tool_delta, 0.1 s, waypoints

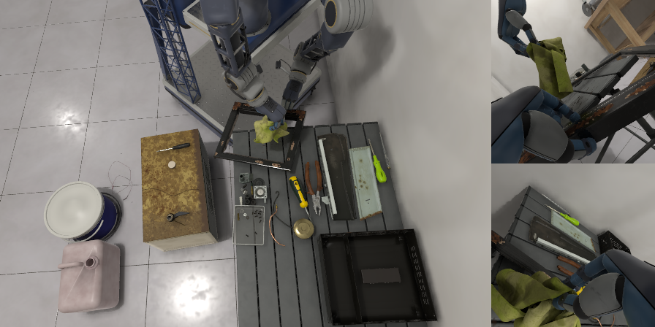R 45 868 515, 0 100 0, 88 0 -48, 2, tips 13 28 105, 18 43 106, 7 42 106, -11 39 103. L 81 1003 642, -30 86 -42, 19 49 85, 16, tips 12 -19 104, 12 -58 105, 6 -38 53, -9 -36 47. Camera 1507, -5 92 39, 100 5 0

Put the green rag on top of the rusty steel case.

R448426490497499522498t504535482i498479489m497491494r500500499 L500499499500500500485t502481495i502516496m500500500r500500501
